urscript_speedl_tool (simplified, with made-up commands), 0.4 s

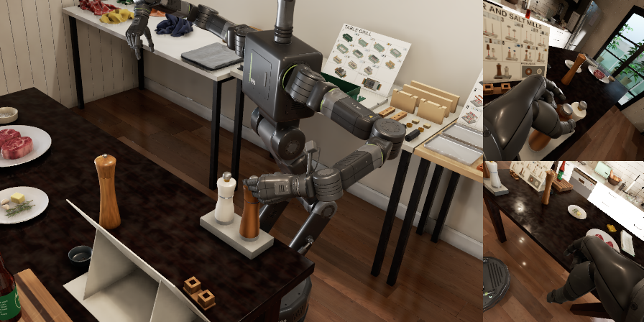R -330 755 2013, 24 97 -11, -41 0 -91, 56, tips 15 -3 125, 15 92 125, 6 44 74, -10 40 66, -21 39 60. L 93 818 1247, -42 42 80, 88 0 47, 27, tips 15 -18 124, 15 -75 125, 6 -43 74, -10 -41 66, -21 -39 59. Base. Camera 1056, 3 52 85, 100 -7 0

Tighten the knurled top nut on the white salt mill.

right: speedl(in_tool([0.118, 0.112, 0.052, -0.03, 0.21, 0.03]), a=5)
right: rq_move(175)
right: set_thumb([0.000, 0.036, 0.000])
right: set_index([0.000, -0.030, 0.000])
right: set_middle([0.000, 0.000, 0.000])
right: set_ring([0.000, 0.000, 0.000])
right: set_little([0.000, 0.000, 0.000])
left: speedl(in_tool([0.016, 0.030, -0.128, 0.05, -0.08, -0.03]), a=5)
left: rq_move(184)
left: set_thumb([0.000, 0.000, 0.000])
left: set_index([0.000, 0.000, 0.000])
left: set_middle([0.000, 0.000, 0.000])
left: set_ring([0.000, 0.000, 0.000])
left: set_little([0.000, 0.000, 0.000])
set_base([0.000, 0.000, 0.000])
